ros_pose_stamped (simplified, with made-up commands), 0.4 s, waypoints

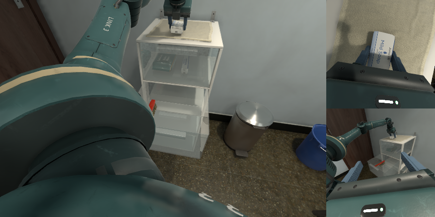R 413 -48 559, -2 100 -7, 99 3 13, 110. L 570 675 467, 36 35 -86, 69 -73 -1, 56. Camera 75 68 679, 40 59 -70, 83 -56 0
right_pose: {position: {x: 0.4126, y: -0.0477, z: 0.5588}, orientation: {x: -0.477, y: -0.554, z: -0.507, w: 0.456}}
right_gripper: {position: 0.1100}
left_pose: {position: {x: 0.5697, y: 0.6753, z: 0.4673}, orientation: {x: -0.897, y: -0.356, z: -0.240, w: 0.100}}
left_gripper: {position: 0.0560}

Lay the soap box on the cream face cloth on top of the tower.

right_pose: {position: {x: 0.4124, y: -0.0478, z: 0.5596}, orientation: {x: -0.477, y: -0.554, z: -0.507, w: 0.456}}
left_pose: {position: {x: 0.5682, y: 0.6764, z: 0.4557}, orientation: {x: -0.896, y: -0.357, z: -0.246, w: 0.099}}
left_gripper: {position: 0.0544}
